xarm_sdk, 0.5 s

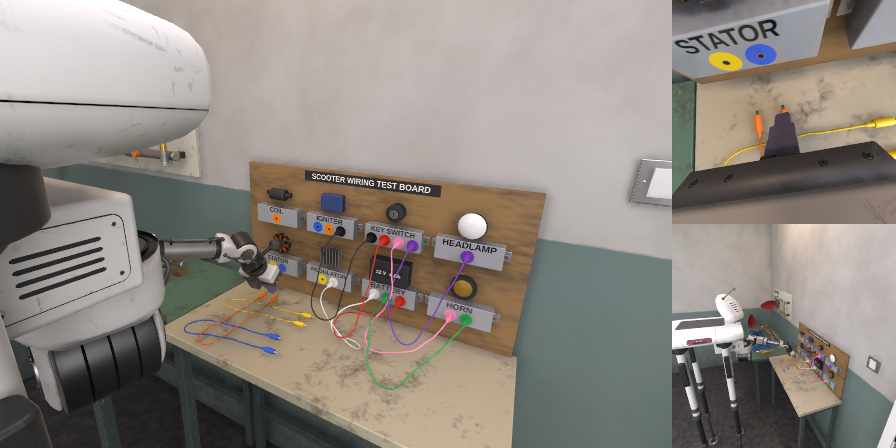R 835 253 50, 57 4 -82, 7 -100 -1, 0. Base. Camera 84 -361 563, 84 44 -30, 47 -88 3
arm.set_servo_cartesian([835.2, 253.5, 49.6, -179.6, -35.0, 3.7])
arm.set_gripper_position(0)
base.move(0.0, 0.0, 0.0)

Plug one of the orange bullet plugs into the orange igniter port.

arm.set_servo_cartesian([839.1, 255.6, 19.8, -180.3, -35.2, 4.6])
arm.set_gripper_position(201)
